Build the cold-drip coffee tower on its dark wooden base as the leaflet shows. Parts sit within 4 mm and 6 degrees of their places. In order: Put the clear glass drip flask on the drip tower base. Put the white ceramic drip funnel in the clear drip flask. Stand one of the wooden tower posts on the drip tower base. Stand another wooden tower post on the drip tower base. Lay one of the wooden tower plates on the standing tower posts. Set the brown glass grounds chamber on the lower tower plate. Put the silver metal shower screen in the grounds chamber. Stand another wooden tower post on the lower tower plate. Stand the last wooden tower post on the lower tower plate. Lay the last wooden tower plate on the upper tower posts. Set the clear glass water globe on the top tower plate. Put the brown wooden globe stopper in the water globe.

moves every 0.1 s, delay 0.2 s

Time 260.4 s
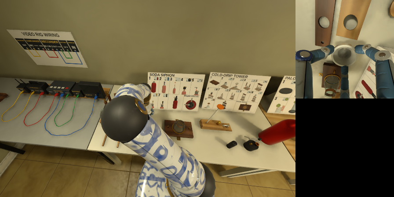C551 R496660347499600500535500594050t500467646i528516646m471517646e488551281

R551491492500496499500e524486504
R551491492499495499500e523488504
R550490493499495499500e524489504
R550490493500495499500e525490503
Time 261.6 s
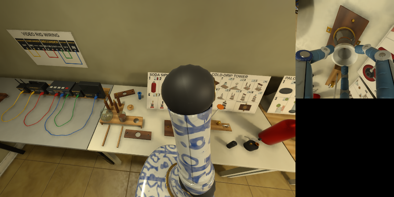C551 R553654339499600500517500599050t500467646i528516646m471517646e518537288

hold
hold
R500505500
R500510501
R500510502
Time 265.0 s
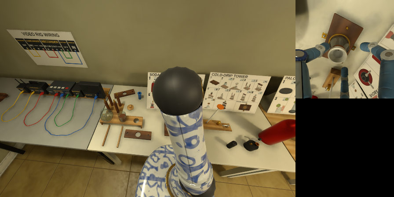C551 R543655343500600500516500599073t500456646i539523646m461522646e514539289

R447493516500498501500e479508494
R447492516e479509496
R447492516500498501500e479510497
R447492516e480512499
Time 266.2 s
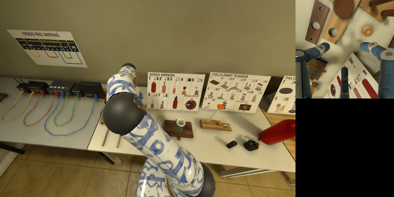C551 R472643363501600500509500600073t500456646i539523646m461522646e486554286

R449493517500498501500
R449493517501498501500e488531522
R453496516e491534525
R468507511
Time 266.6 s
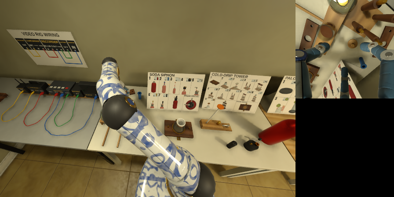C551 R449640369501600500506500600073t500456646i539523646m461522646e480565293

R485515506500499502500
R495511503
hold
hold
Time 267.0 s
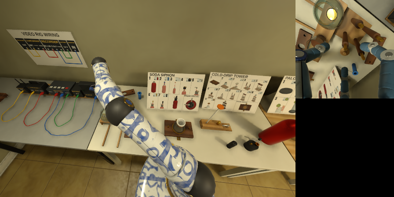C551 R437644373501600500505500600073t500456646i539523646m461522646e477577301

R500499500
R500501500t500502500i498499500m502499500
R501508500t500508500i493496500m507496500
R502516501t500511500i490494500m510494500
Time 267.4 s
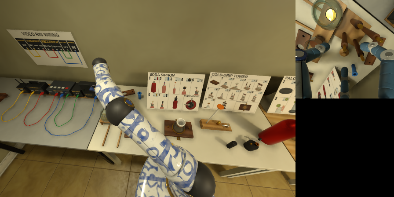C551 R437644373500600500505500600073t500456646i539523646m461522646e477577302

R501519501t500511500i490494500m510494500
R500520500t500500501i499499500m502499500
R500520500t500505499i494496498m507496498
R500519500t500502500i499499500m502499500
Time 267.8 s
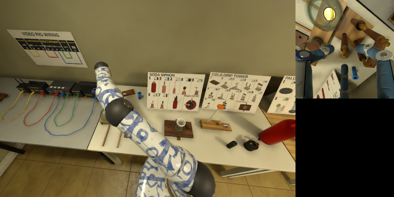C551 R438651373500600500505500600051t500467646i529517646m470517647e476579302

R500517500t500505500i497498500m504498500
R500515500t500500501i500500501m500500501
R500509499t500507498i491495497m509495497
Rt500501500i499500500m501500500
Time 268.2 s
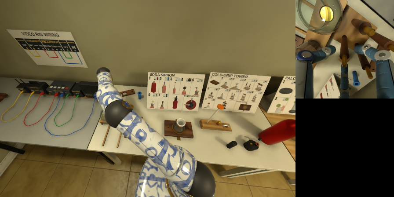C551 R437659373500600500505500600045t500470646i527515646m474515646e475582302

Rt500503499i497499499m503498499
Rt500498501i502501502m497502502
Rt500501501i500500501m500500501
Rt500506501i495497501m505497501
Rt500511500i491495500m510494500
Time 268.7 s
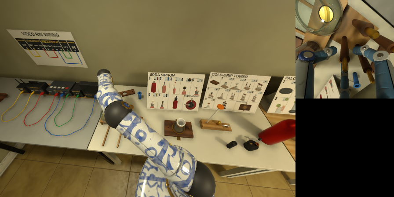C551 R437661373500600500505500600039t500472646i524514646m476514646e474582302

Rt500511500i490494500m510494500
Rt500505500i496498500m505497500
Rt500503500i496498500m503498500
Rt500504498i495497498m506497497
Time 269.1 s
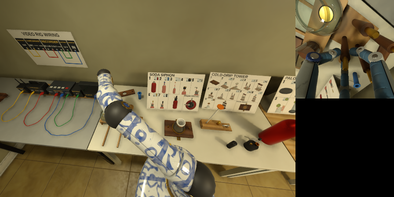C551 R437661373500600500505500600020t500483647i516510647m484509647e474582302

Rt500510495i488493493m513493492
Rt500514492i483490489m518490488
Rt500512494i485491491m516491491
Rt500512494i484491491
Rt500514493i482489489m518490489
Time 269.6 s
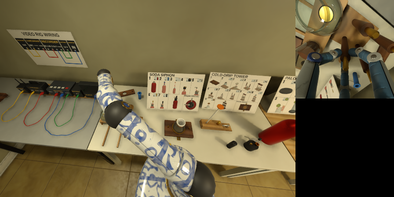C551 R437661373500600500505500600016t500485646i515509646m486508646e474582302

hold
R500498500
R501490500
R501481500
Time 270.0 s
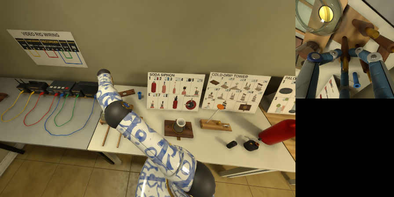C551 R437661373500600500505500600016t500485646i515509646m486508646e474582302

R502476500e502493497
R505474499
R519477494500501500500
R536481490500503500500
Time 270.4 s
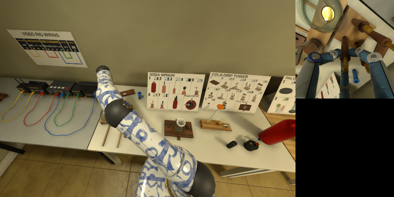C551 R438654373500600500505500600016t500485646i515509646m486508646e475580301

R545485487500503499500
R549489486500503499500
R550491486499503499500e513472482
R551491486499503499500e514476484
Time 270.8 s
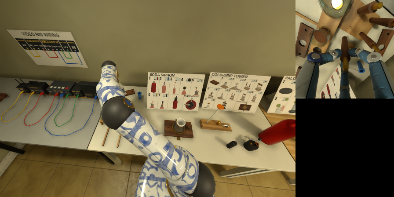C551 R451645370499600501508499600016t500485646i515509646m486508646e479567294

R551491486499503499500e516476486
R551491486499503499500e518477488
R551491487500504499500e520479489
R550491486500504499500e521480490
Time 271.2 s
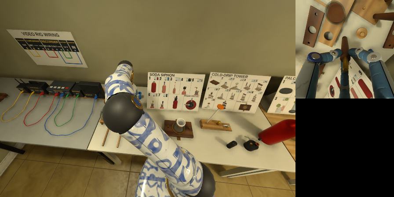C551 R473641364499600501512500599016t500485646i515509646m486508646e486555287

R550491486499503499500e521481491
R551491486499503499500e522483492
R551491487499503499500
R551491487500503498500
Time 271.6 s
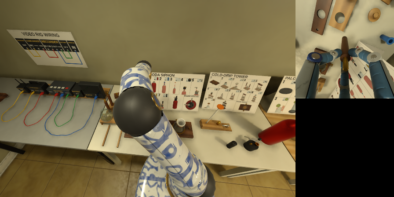C551 R495638358499600501517499598016t500485646i515509646m486508646e496545282

R551491486500504498500
R550491486499503499500e523488493
R550491487499503499500e522490494
R551491486499503499500e522491494
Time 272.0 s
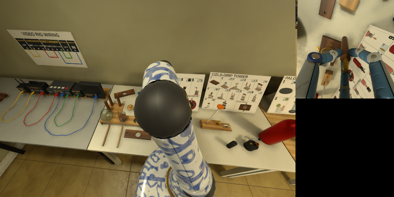C551 R517634353499600501522499597016t500485646i515509646m486508646e507538278

R551491486500503499500e523491494
R551491486500504499500e522493495
R551492486499504499500
R550494487499503499500
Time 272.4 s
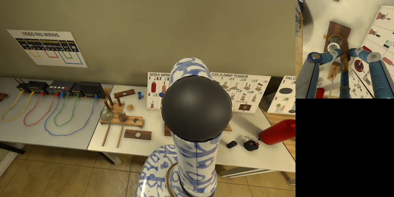C551 R539630347499600501526499596016t500485646i515509646m486508646e518533276

R548500488500503499500
R545508488500504499500
R537518490500504499500
R529526493500503498500
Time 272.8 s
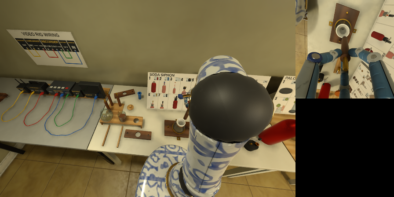C551 R561628342499600501531500595016t500485646i515509646m486508646e528531276

R520532495500502498500
R512534497500502499500
R507529499
R503522500500501499500
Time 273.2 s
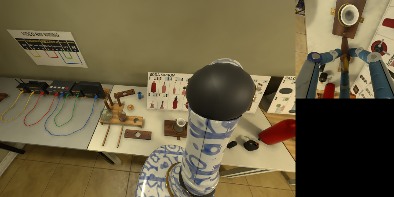C551 R574639338500600500536500593016t500485646i515509646m486508646e528534286

R501511500
R500503500i483488489m518490490
hold
hold
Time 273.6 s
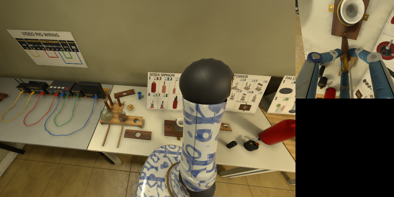C551 R576649338500600500537500593016t500485646i515509646m486508646e528537294

R493503499501500501500
R488507498501500502500e497500500
R491508498
R497509500m516490490
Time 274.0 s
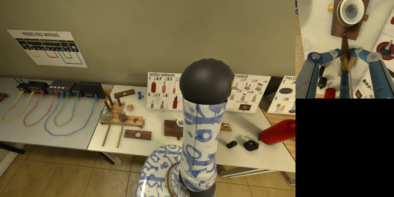C551 R574649338500600501537500593016t500485646i515508646m487508646e528537293

R500509500
R500510500
R500511500
R500511500
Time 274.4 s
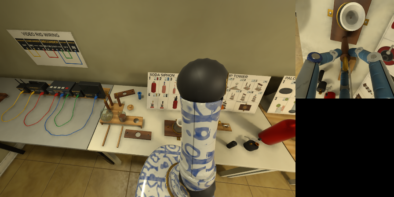C551 R572654337499600501537500593016t500485646i515508646m487508646e527538295

R500506499
hold
R500501500
hold
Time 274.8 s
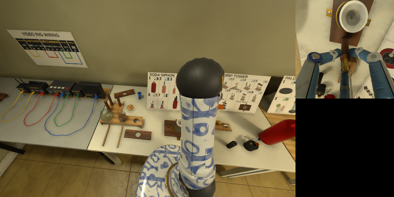C551 R572658337499600501537500593016t500485646i515508646m487507646e527539298

Rt500511495i487491493m513493493
Rt500504498i495497498m504497498
Rt500499500i501500500m499500500
Rt500499500i501500500m499500500
Rt500498500i501501500m499501500
Rt500498500i502501500m498501500
Rt500494500i505503500m495503500
